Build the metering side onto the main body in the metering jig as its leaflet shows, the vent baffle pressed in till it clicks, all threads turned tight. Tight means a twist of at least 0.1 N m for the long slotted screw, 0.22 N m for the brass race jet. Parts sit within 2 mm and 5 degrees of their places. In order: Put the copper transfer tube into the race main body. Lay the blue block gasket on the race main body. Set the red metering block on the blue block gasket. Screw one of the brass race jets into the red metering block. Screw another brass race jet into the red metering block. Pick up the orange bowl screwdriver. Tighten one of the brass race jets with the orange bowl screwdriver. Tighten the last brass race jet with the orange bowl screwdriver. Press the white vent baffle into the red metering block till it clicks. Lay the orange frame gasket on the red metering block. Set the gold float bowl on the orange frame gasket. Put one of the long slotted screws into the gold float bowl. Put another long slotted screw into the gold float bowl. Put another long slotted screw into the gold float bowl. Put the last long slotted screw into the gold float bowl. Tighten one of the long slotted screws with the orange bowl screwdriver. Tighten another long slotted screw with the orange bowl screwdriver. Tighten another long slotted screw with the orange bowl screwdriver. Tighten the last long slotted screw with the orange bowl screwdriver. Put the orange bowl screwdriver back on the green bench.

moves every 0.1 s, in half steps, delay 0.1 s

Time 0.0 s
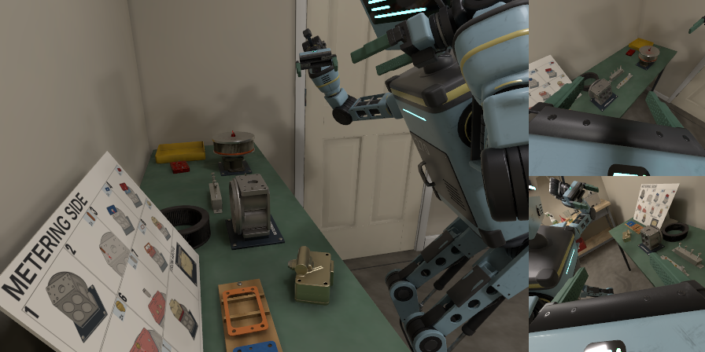C520 R545516541494534406401513511110e588561611 L550509429426541553565524572110e579540346

hold
R500494500 L502494501
R502480501e504478501 L502480501e504482499
R504462499499500502500e510460502 L503464499499500502500e511466498
R504448499e510446502 L504450499e514452497
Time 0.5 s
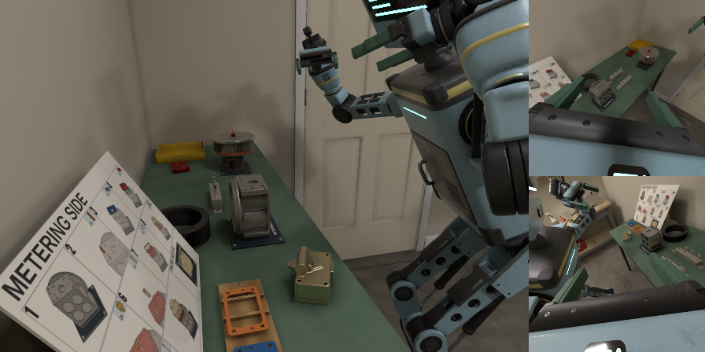C520 R546512541494534406401512511110e588557611 L551504429426541553565525572110e580535346

R502444501e504442499 L504444499e506448502
R502446501502500501500e503444497 L502444501502500501500e506452502
R502454501e508450496 L502452501e513456500
R500460500e513454498 L500460500e518460498
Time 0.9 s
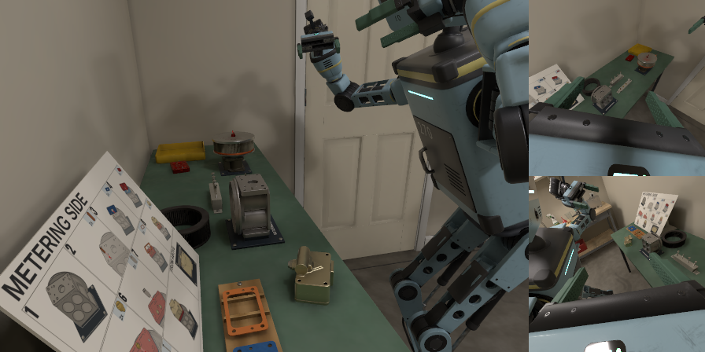C520 R546500541494535406401512511110e589545611 L551492429426540554565525572110e582525346

R500460500e514454497 L500460500e518460498
R498464499e516456497 L498464499e520462497
R494478500e518464496 L494476500498500499500e525472496
R491498501499500497500e518482498 L492496499499500497500e521488495
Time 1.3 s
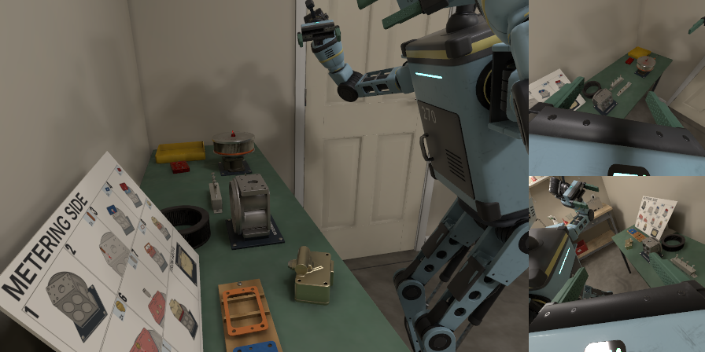C520 R546492541494535406401512511110e593535610 L551485429426541553565525572110e586517345

R496506501e511496500 L494504500
hold
hold
hold
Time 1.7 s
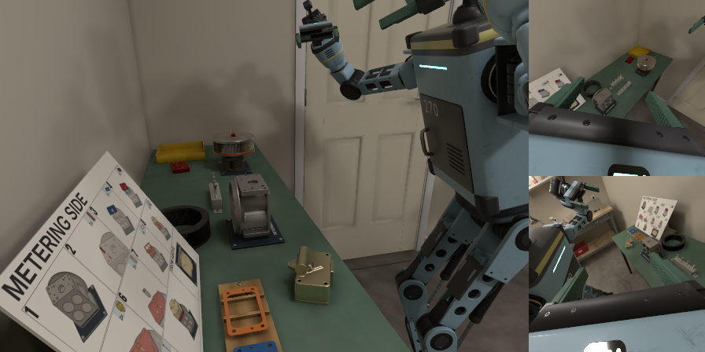C520 R545494541494534406401513511110e594535610 L550486429426541553565524572110e588517345

R500498500
hold
L497502501499500497500
L494504504e497496501
L492506505498502495500e500492500
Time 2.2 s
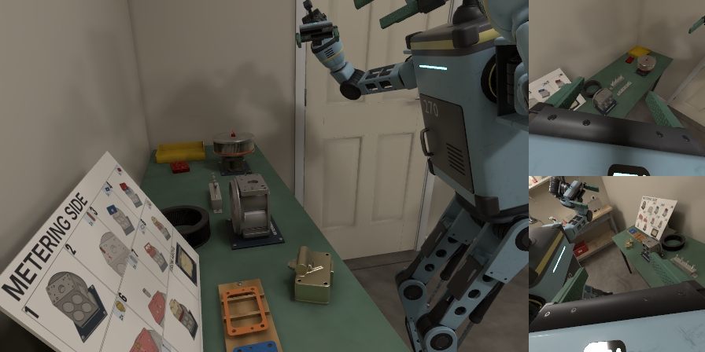C520 R545493541494534406401513511110e594535610 L550486429427542553566524572110e587517345

L489508507496502492500e503486499
L487510508496502492500e503484499
L482514508496502492500e504484499
L478520507495500490500e503484499
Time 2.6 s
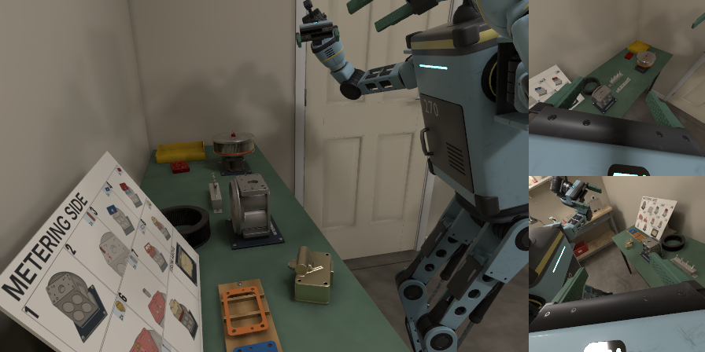C520 R545494541494534406401513511110e594535610 L547489431430547553568522570110e588514345

L476520506496500488500e504480499
R500500500501500498500 L475524504495500485500e506482496
L472524501495498485500e508478496
L469530497495498485500e508482496
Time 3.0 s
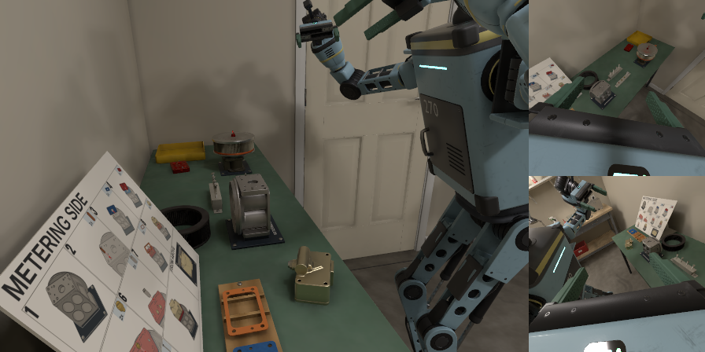C520 R545493541495535406401513511110e594534610 L542493432435556551570518569110e589509344

L468530495497496486500e510482495
L467534490497496486500e512482496
L469534487497494486500e513484494
L468534482498492487500e511482498
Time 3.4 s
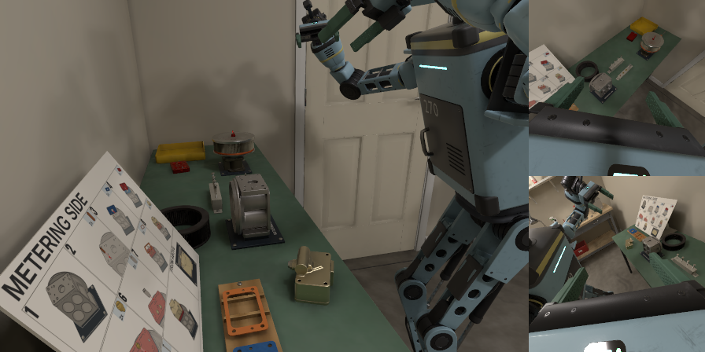C520 R545493541495535406401513511110e594534610 L535501431440565547570513571110e591506344

L468534478498492487500e512486496
L470534477498492487500e512486496
L473534475500492487500e512490496
L475532474500492489500e513492494
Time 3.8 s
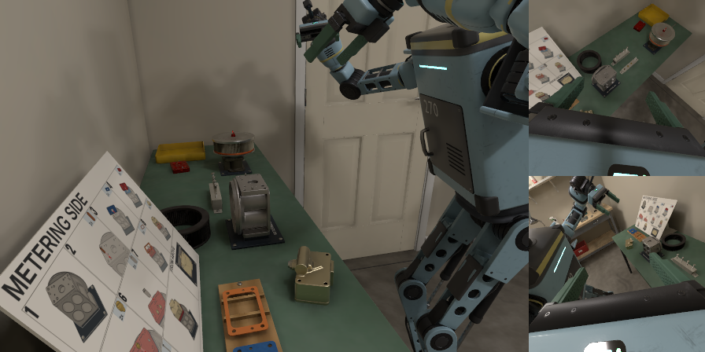C520 R545493541495535406401513511110e594534610 L528508426445571543566506575110e594503343

L477528475499492491500e513490494
L481526476501492492500e510492497
L485522477501494492500e510494495
L486518480500494494500e505496498
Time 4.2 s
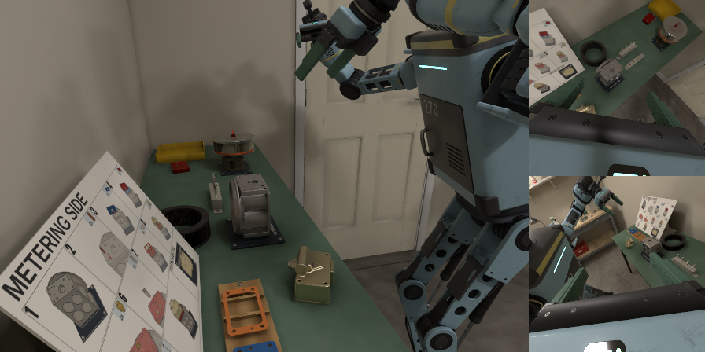C520 R545493541495535406401513511110e594534610 L523515421447575540562502578110e596501342

L490514486e505498498
L493512491499496497500e503500499
Le501498498
L499502497
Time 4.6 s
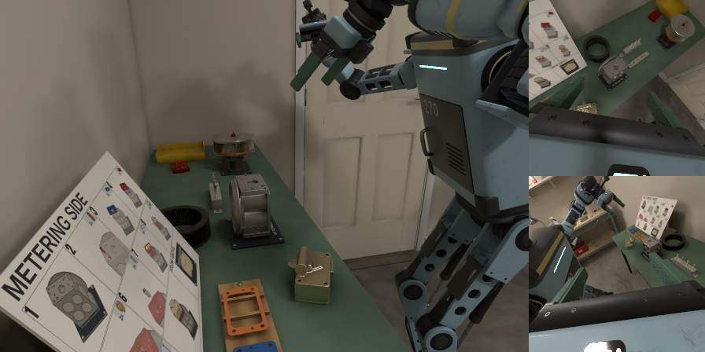C520 R545493541495535406401513511110e594534610 L521517418448577538560500580110e597501342

hold
L500498500
hold
hold
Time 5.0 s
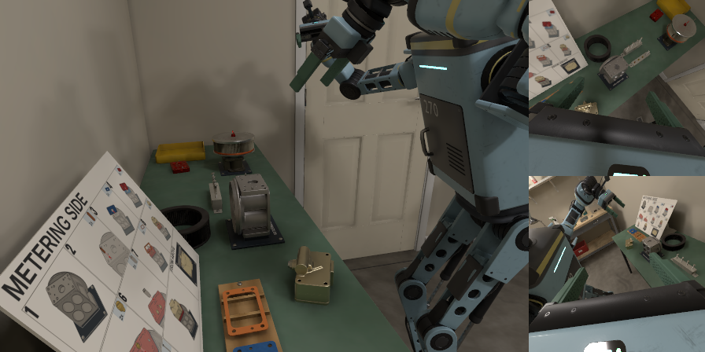C520 R545493541495535406401513511110e594534610 L521518418448577538559500580110e597501341

R499502497502502501500
R498502495504504499500
R497504490508504496500
R495506485510506495500e501480504
R490512481513510494500e504472508
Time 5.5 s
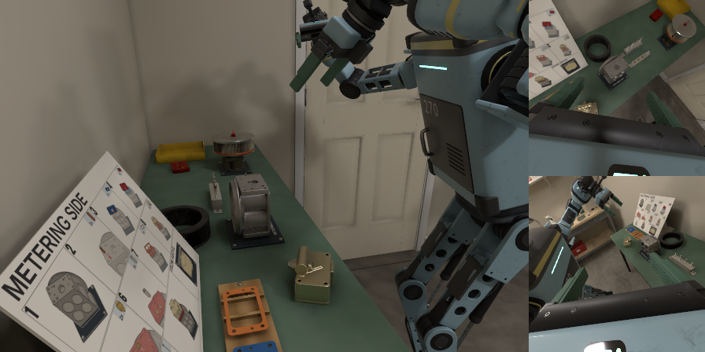C520 R544494539493539408402514514110e593532610 L521518418448577538559500580110e597501342

R487512483517512495500e503468510
R486516484519514494500e503466510
R484520486522518493500e507462511
R483520488521522495500e510458512
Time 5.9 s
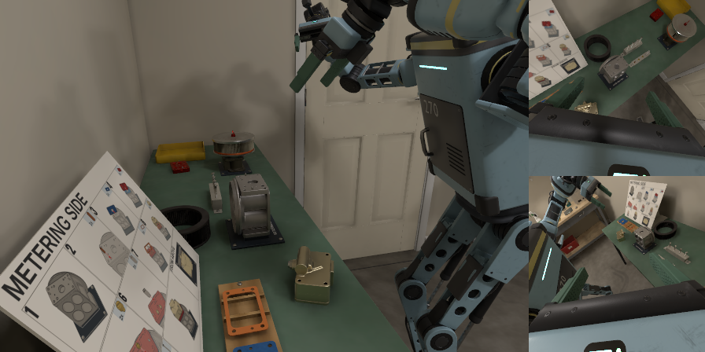C520 R542497535486551415405516525110e594524612 L521518418448577538559500580110e597501342

R484524492521524495500e513458511
R481526500521526495500e515458512
R480526508520528497500e517454511
R481532512520528497500e521460512
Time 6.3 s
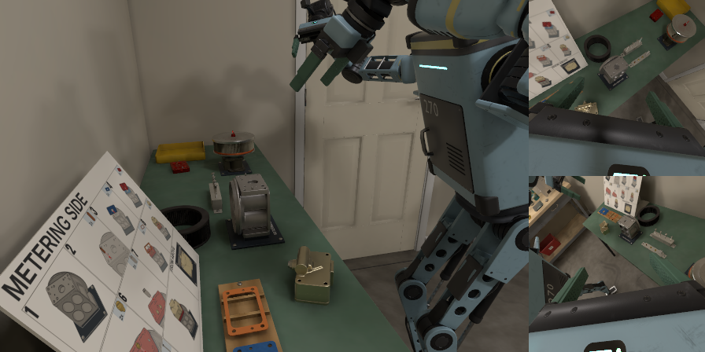C520 R537503534474564428412514545110e597515614 L521518418448577538559500580110e597501342

R482528519518530498500e524460511
R482528526518530498500e524464511
R483526530515530499500e528466512
R484524533513528500500e528468510
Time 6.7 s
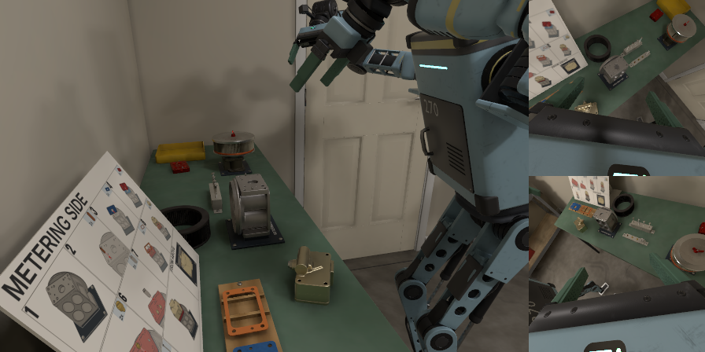C520 R533509538461574445424508565110e603507617 L521518418448577538559500580110e597501342

R488522534510526502500e530476511
R490520535508524503500e530482511
R491520531506522502500e526486509
R494516530504520501500e523484506
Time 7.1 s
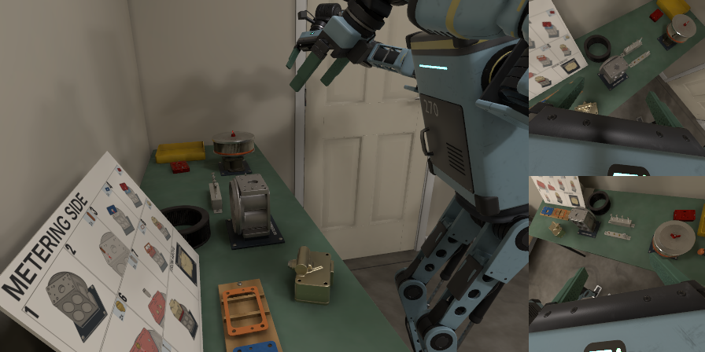C520 R531514546451576458438503579110e609503619 L521518418448577538559500580110e597501342

R495514526504518501500e523490508
R496512522504514501500e517494506
R498508516502510501500e511496504
R500504513500508500500e509496503
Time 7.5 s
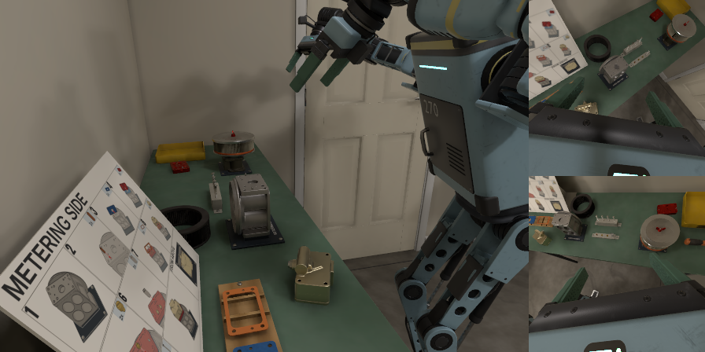C520 R530517551445577467448500586110e613501620 L521517418448577538559500580110e597501341

R499506508e506498502
hold
hold
hold
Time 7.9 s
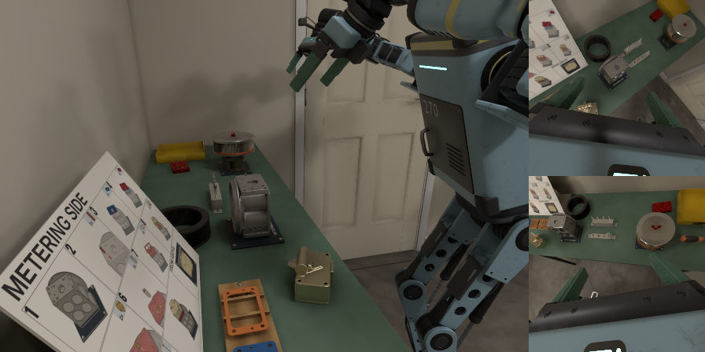C520 R530518552444577468451501587110e614501620 L521517418448577538559500580110e597501341

E499500
E484505
E455515
E423525
E403532
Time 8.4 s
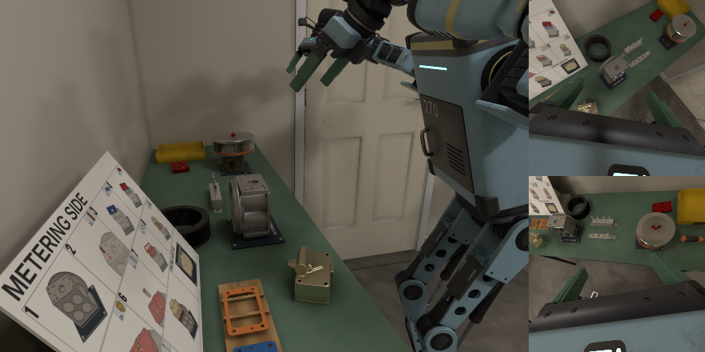C520 R530518552445577468451500587110e614501620 L521518418448577538559500580110e597501341

E402532
E422526
E453515
hold
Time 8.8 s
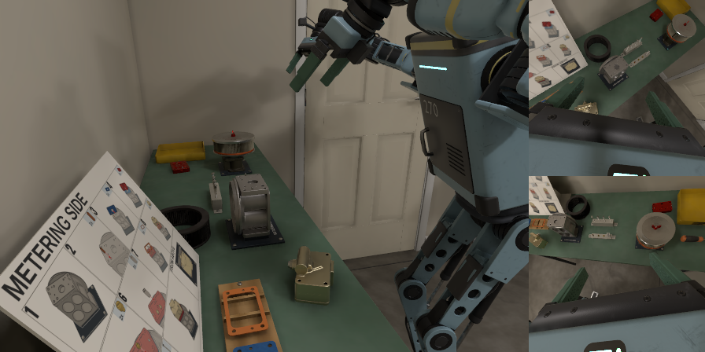C520 R530518552445577468451500587110e614501620 L521518418448577538559500580110e597501342

hold
hold
hold
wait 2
B502501501
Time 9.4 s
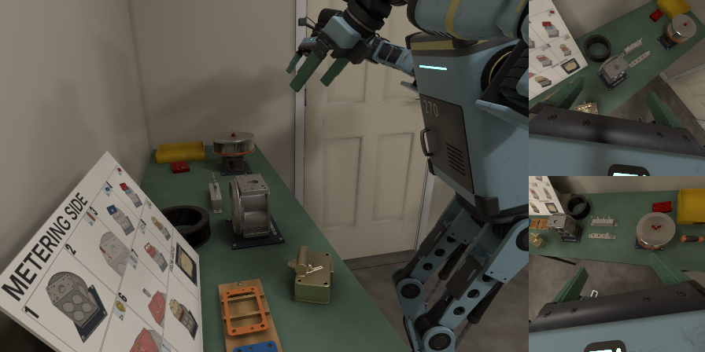C520 R530518552445577468451500587110e614501620 L521518418448577538559500580110e597501342

B510503507
B523507516
B536511525
B546515532
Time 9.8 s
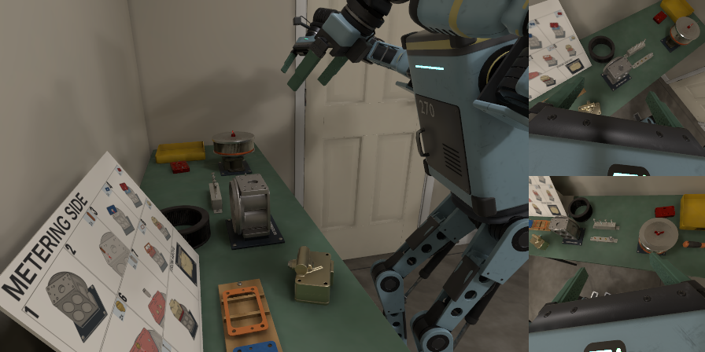C520 R519517546446576466447500585110e599501617 L516517411446576536556501583110e594501337

B553518537
B557519539
B557519539
B554518538
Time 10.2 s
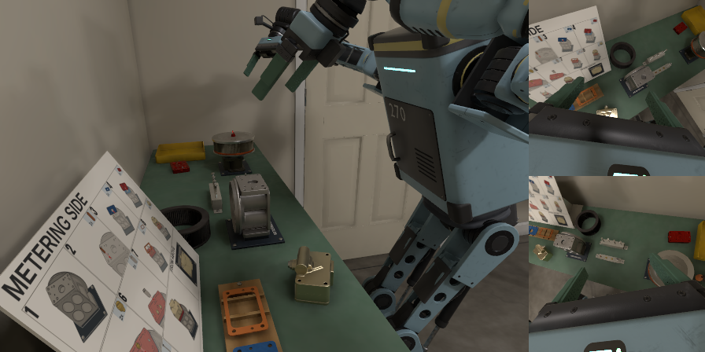C520 R486518523450577460437501578110e559501603 L499518389443577529546500589110e586501325

B548516534
R504498500500502502500 B540513528
B528509520
B515505511
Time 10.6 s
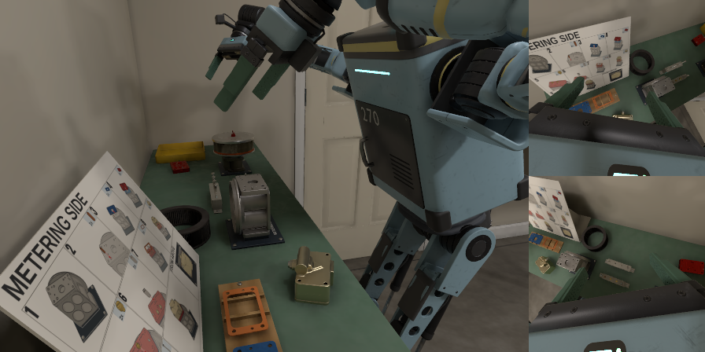C520 R464518503453577456431500573110e530501590 L488518371441577524538500592110e581501316

hold
hold
hold
hold
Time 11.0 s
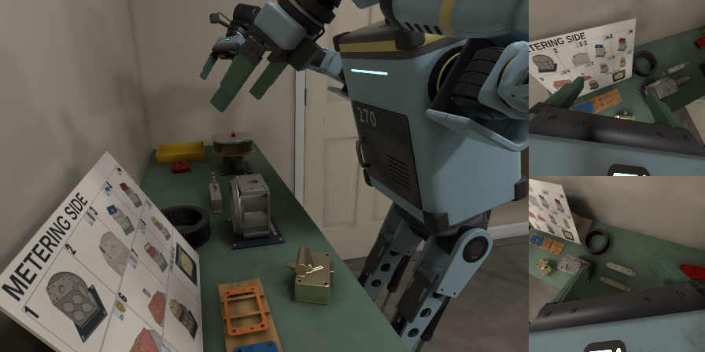C520 R464517503453576456431500573110e529501590 L490517371440577524538500593110e581501315

hold
hold
hold
hold
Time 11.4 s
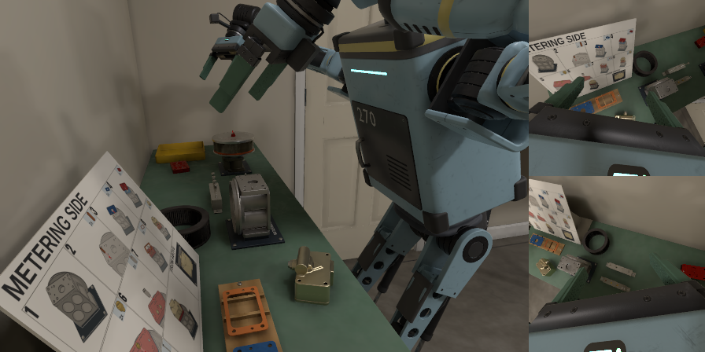C520 R464518503453576456431500572110e528501590 L489518370440577524538500593110e581501315

R506528492502506494460
R513558485507512486460
R519584479511516481460
R524596475513520477460
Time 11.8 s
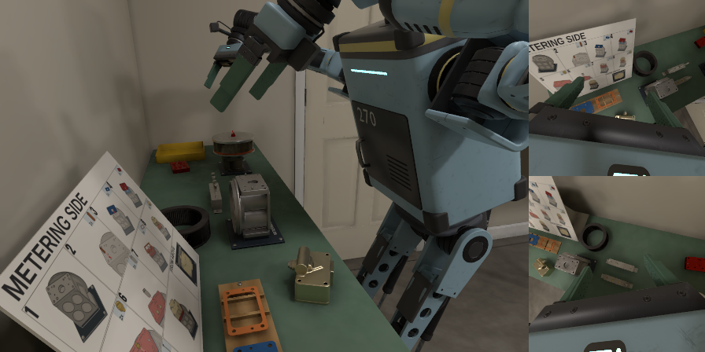C520 R466528500457582463437502578077e525501588 L489518370440577524538500593110e581501315

R528604474514522475460e460496468
R528604474514522475460
R528604474514522475474
R530604472514522475500
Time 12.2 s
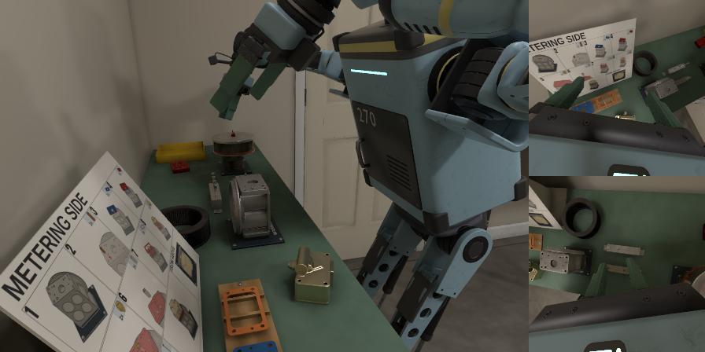C520 R472551494469592478452505587022e515502580 L489518370440577524538500593110e581501315

R530604472514522475500
R528604474514522475500e449522443
R528604474514522475500e451524441
R530600474512522475500e456530439
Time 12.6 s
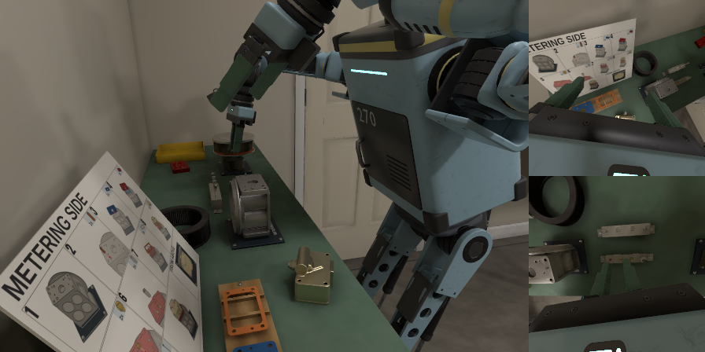C520 R478574488485598491468504595022e504507568 L489518370440577524537500593110e581501315

R528588476511520479500
R521572479509516483500
R515552487507510486500
R510532493504506492500
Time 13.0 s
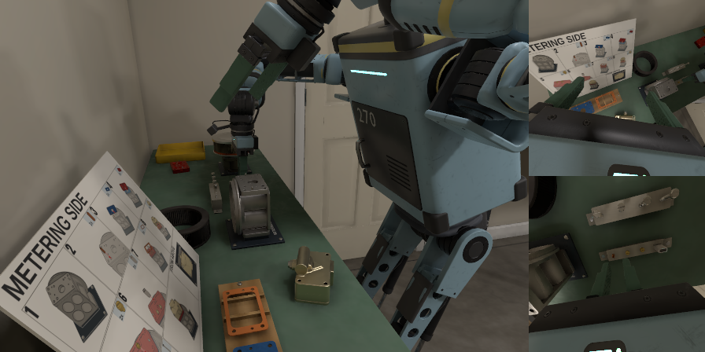C520 R483590484499600499480500598022e497514558 L489518370440577524538500593110e581501315

R504514496
R502504498
hold
hold
